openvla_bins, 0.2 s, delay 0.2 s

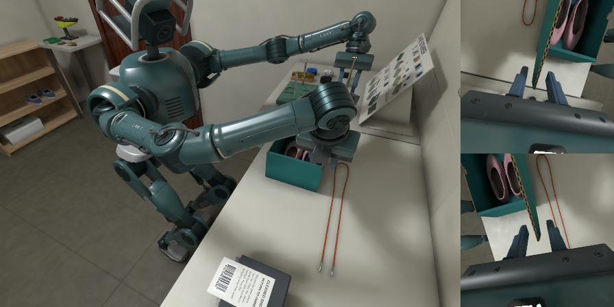R 219 17 573, 26 45 85, 87 28 -41, 34. L 393 -213 835, -13 94 32, -91 -24 34, 34. Base. Camera 582, -4 -76 -64

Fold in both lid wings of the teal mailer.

128 128 128 128 128 128 79 128 128 128 127 128 129 78 128 128 128
